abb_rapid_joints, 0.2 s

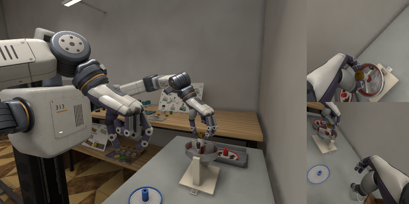R joints 114 55 -89 117 -96 78 -131, 512 -177 252, 0 0 -100, 96 26 0, 39, tips 15 20 124, 24 74 125, 6 74 125, -10 40 66, -22 39 59. L joints 107 36 -100 88 84 -58 34, 653 114 181, 0 -1 -100, -92 39 -1, 33, tips 15 -23 124, 24 -70 125, 6 -71 125, -10 -41 61, -22 -40 55. Torso joints 566. Base. Camera 685 -458 393, -36 92 -15, 93 35 -4
T_ROB_R: MoveAbsJ [113.7,54.9,-88.5,116.7,-95.8,77.5,-130.8], vmax, fine, tool0;
T_ROB_R: g_MoveTo 38.5;
T_ROB_R: Set_thumb [14.7,20.0,124.1];
T_ROB_R: Set_index [24.1,73.6,125.4];
T_ROB_R: Set_middle [6.4,73.5,125.4];
T_ROB_R: Set_ring [-9.8,39.9,65.7];
T_ROB_R: Set_little [-21.7,39.1,59.2];
T_ROB_L: MoveAbsJ [106.9,35.6,-99.8,88.0,84.0,-58.3,34.0], vmax, fine, tool0;
T_ROB_L: g_MoveTo 32.7;
T_ROB_L: Set_thumb [15.3,-22.9,124.4];
T_ROB_L: Set_index [24.3,-70.5,125.3];
T_ROB_L: Set_middle [6.3,-70.7,125.3];
T_ROB_L: Set_ring [-9.7,-41.1,61.3];
T_ROB_L: Set_little [-21.8,-40.2,55.1];
Set_torso [566.0];
Set_base [0.0,0.0,0.0];

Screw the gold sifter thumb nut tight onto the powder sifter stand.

T_ROB_R: g_MoveTo 38.3;
T_ROB_R: Set_thumb [14.8,20.1,124.1];
T_ROB_R: Set_index [24.2,74.0,125.3];
T_ROB_R: Set_middle [6.5,73.6,125.5];
T_ROB_R: Set_ring [-9.9,39.9,65.0];
T_ROB_R: Set_little [-21.2,38.9,58.4];
T_ROB_L: MoveAbsJ [111.9,29.7,-106.2,89.4,74.9,-69.1,69.5], vmax, fine, tool0;
T_ROB_L: g_MoveTo 32.4;
T_ROB_L: Set_thumb [14.9,-23.1,124.4];
T_ROB_L: Set_index [24.3,-70.6,125.3];
T_ROB_L: Set_middle [6.3,-70.8,125.3];
T_ROB_L: Set_ring [-9.7,-40.7,62.6];
T_ROB_L: Set_little [-20.4,-38.0,57.7];
